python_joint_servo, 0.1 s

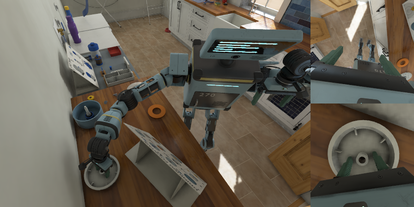R joints 84 58 -53 56 -113 83 -158, 569 -608 20, 19 -9 -98, -48 -88 -1, 60. L joints 149 38 -83 113 132 -104 83, 320 147 345, 0 0 -100, 0 -100 0, 110. Torso joints 460. Base. Camera 845 -301 868, -67 -7 -73, -9 100 -1
right.servo_j([1.460, 1.017, -0.919, 0.982, -1.975, 1.445, -2.765])
right.gripper.move(0.060)
left.servo_j([2.593, 0.667, -1.441, 1.977, 2.299, -1.822, 1.445])
left.gripper.move(0.110)
torso.move(0.460)
base.move(0.000, 0.000, 0.000)

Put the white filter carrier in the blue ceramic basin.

right.gripper.move(0.020)
